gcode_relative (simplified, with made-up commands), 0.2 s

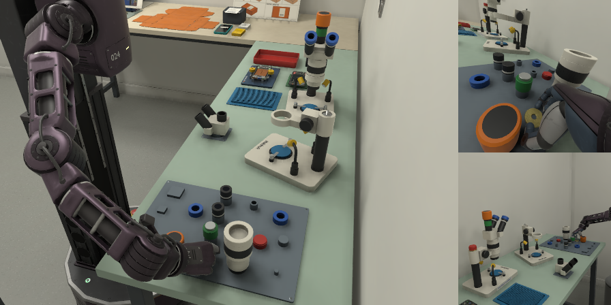R 464 -369 -1, -23 41 -88, 87 50 1, 18, tips 14 18 91, 14 59 92, 5 37 54, -8 35 48, -18 35 44. Base. Camera 672 -836 651, -23 78 -59, 96 28 0

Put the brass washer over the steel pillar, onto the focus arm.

G91 G1 X0.0 Y0.9 Z2.1 A0.0 B0.0 C0.0 S3.0
M100 (thumb) -0.2 -0.9 0.0
M100 (index) 0.0 1.0 0.1
M100 (middle) 0.0 1.3 -1.7
